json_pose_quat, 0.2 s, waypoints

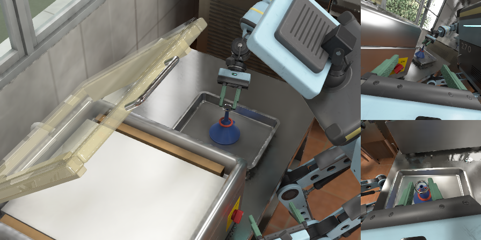R 331 -308 708, 44 71 -55, 85 -53 1, 37. L 387 199 775, 0 -100 -8, -99 -1 14, 110. Camera 902 958 2039, -21 -67 -72, -96 28 2
{"right": {"position": [0.331, -0.308, 0.708], "rotation": [0.229, -0.768, -0.429, -0.416], "gripper": 0.037}, "left": {"position": [0.387, 0.199, 0.775], "rotation": [0.513, 0.553, -0.481, 0.446], "gripper": 0.110}}

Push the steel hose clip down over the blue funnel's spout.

{"right": {"position": [0.332, -0.306, 0.660], "rotation": [0.226, -0.768, -0.427, -0.420], "gripper": 0.029}, "left": {"rotation": [0.515, 0.552, -0.479, 0.447]}}
